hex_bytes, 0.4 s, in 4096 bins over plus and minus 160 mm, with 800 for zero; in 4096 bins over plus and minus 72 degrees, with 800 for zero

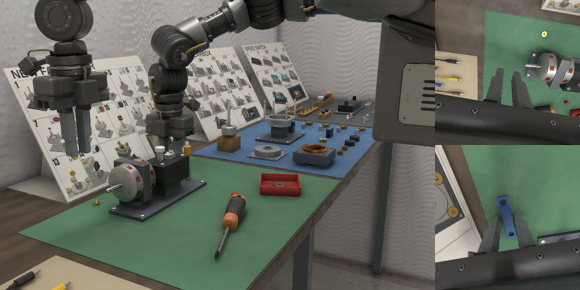R -116 327 1032, 0 100 0, 88 0 -47, 25. L -234 196 706, 0 100 0, 57 0 82, 15. Base. Camera 345, 0 26 96, 100 1 0

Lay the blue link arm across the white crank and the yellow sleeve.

7FF7FE827800800800C5A800800800800800800DC1800800800
